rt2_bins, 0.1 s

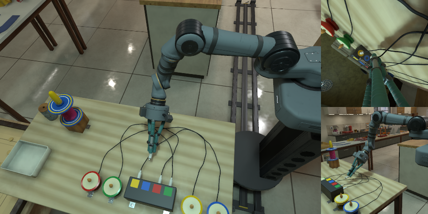R 594 326 62, -2 77 -64, 1 -64 -77, 9. Base. Camera 418 604 855, 20 -52 -83, -96 -26 -7

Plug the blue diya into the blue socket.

0 124 142 126 128 128 127 254 128 128 128
